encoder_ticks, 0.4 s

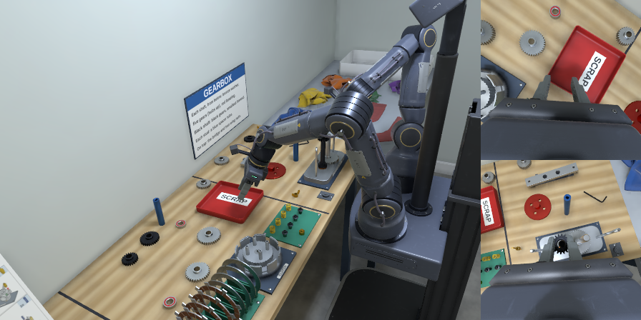R joints -15 5 42 125 -52 64 -91, 336 -66 178, 55 -9 -83, -16 -99 0, 24. L joints 17 13 21 111 -57 45 -116, 484 299 109, 41 22 -89, 48 -88 0, 41. Torso joints 455. Base. Camera -97 1165 860, 47 -71 -52, -86 -51 -9
1876,2102,2523,3473,1460,2774,1018,24,2240,2194,2283,3315,1401,2559,733,41,455,0,0,2048

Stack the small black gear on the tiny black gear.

1876,2100,2524,3471,1462,2775,1015,0,2355,2293,2263,3153,1440,2568,632,41,455,0,0,2048
